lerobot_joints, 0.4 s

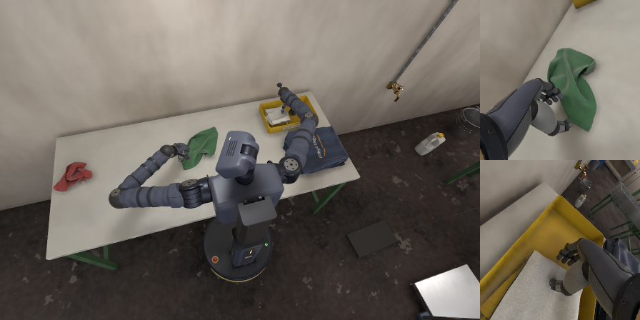R joints 89 45 -111 52 75 -78 103, 632 -502 856, 0 17 -99, 0 -99 -17, 42, tips 15 18 124, 21 75 125, 4 75 125, -13 76 122, -27 78 110. L joints 49 74 -63 127 62 -52 20, 441 238 874, -2 1 -100, -82 58 2, 49, tips 15 -15 124, 21 -79 125, 4 -79 125, -13 -79 122, -28 -81 109. Torso joints 662. Base. Camera -368 184 2170, 47 -18 -87, -28 -96 5
{"right_j1.pos": 89.3, "right_j2.pos": 44.5, "right_j3.pos": -110.7, "right_j4.pos": 52.1, "right_j5.pos": 75.3, "right_j6.pos": -77.6, "right_j7.pos": 102.6, "right_grip.pos": 44, "right_thumb_x.pos": 14.7, "right_thumb_y.pos": 17.7, "right_thumb_z.pos": 123.9, "right_index_x.pos": 21.0, "right_index_y.pos": 75.1, "right_index_z.pos": 125.3, "right_middle_x.pos": 4.0, "right_middle_y.pos": 75.2, "right_middle_z.pos": 125.3, "right_ring_x.pos": -12.7, "right_ring_y.pos": 75.9, "right_ring_z.pos": 121.6, "right_little_x.pos": -27.4, "right_little_y.pos": 77.8, "right_little_z.pos": 109.6, "left_j1.pos": 48.7, "left_j2.pos": 73.7, "left_j3.pos": -62.8, "left_j4.pos": 127.0, "left_j5.pos": 62.0, "left_j6.pos": -52.0, "left_j7.pos": 20.4, "left_grip.pos": 51, "left_thumb_x.pos": 14.5, "left_thumb_y.pos": -14.8, "left_thumb_z.pos": 124.3, "left_index_x.pos": 21.2, "left_index_y.pos": -78.9, "left_index_z.pos": 125.3, "left_middle_x.pos": 3.9, "left_middle_y.pos": -78.8, "left_middle_z.pos": 125.5, "left_ring_x.pos": -12.9, "left_ring_y.pos": -79.0, "left_ring_z.pos": 121.8, "left_little_x.pos": -27.9, "left_little_y.pos": -81.4, "left_little_z.pos": 109.0, "t1.pos": 661.9, "forward.pos": 0.0, "left.pos": 0.0, "turn_left.pos": 0.0}

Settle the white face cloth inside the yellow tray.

{"right_j1.pos": 90.3, "right_j2.pos": 44.9, "right_j3.pos": -110.7, "right_j4.pos": 53.1, "right_j5.pos": 74.8, "right_j6.pos": -78.6, "right_j7.pos": 102.9, "right_grip.pos": 44, "right_thumb_x.pos": 14.7, "right_thumb_y.pos": 17.7, "right_thumb_z.pos": 123.9, "right_index_x.pos": 21.0, "right_index_y.pos": 75.4, "right_index_z.pos": 125.0, "right_middle_x.pos": 4.1, "right_middle_y.pos": 75.1, "right_middle_z.pos": 125.2, "right_ring_x.pos": -12.7, "right_ring_y.pos": 75.4, "right_ring_z.pos": 121.6, "right_little_x.pos": -27.1, "right_little_y.pos": 77.7, "right_little_z.pos": 109.6, "left_j1.pos": 48.7, "left_j2.pos": 73.8, "left_j3.pos": -62.8, "left_j4.pos": 127.0, "left_j5.pos": 62.0, "left_j6.pos": -51.9, "left_j7.pos": 20.5, "left_grip.pos": 51, "left_thumb_x.pos": 14.6, "left_thumb_y.pos": -14.6, "left_thumb_z.pos": 124.3, "left_index_x.pos": 21.2, "left_index_y.pos": -78.4, "left_index_z.pos": 125.3, "left_middle_x.pos": 3.9, "left_middle_y.pos": -79.1, "left_middle_z.pos": 125.4, "left_ring_x.pos": -12.9, "left_ring_y.pos": -79.2, "left_ring_z.pos": 121.9, "left_little_x.pos": -27.9, "left_little_y.pos": -81.6, "left_little_z.pos": 108.9, "t1.pos": 662.1, "forward.pos": 0.1, "left.pos": 0.0, "turn_left.pos": 0.0}
